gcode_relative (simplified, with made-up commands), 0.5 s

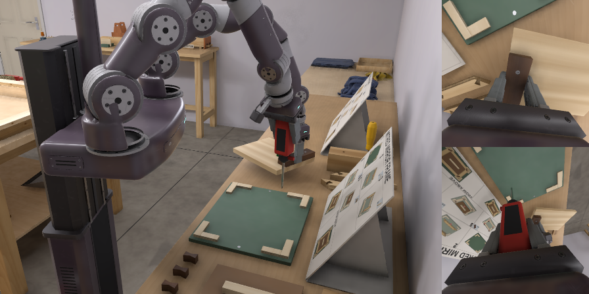R 430 79 268, 21 35 -91, -86 50 0, 46. L 473 322 94, 2 0 -100, -66 75 -1, 39. Base. Camera 361 -927 659, -10 91 -39, 99 11 0

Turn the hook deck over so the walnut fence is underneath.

T1 G91 G1 X0.0 Y0.0 Z0.0 A0.0 B0.0 C0.0 S36.0
T2 G91 G1 X-83.8 Y-11.5 Z0.2 A-0.2 B0.1 C-31.6 S29.2
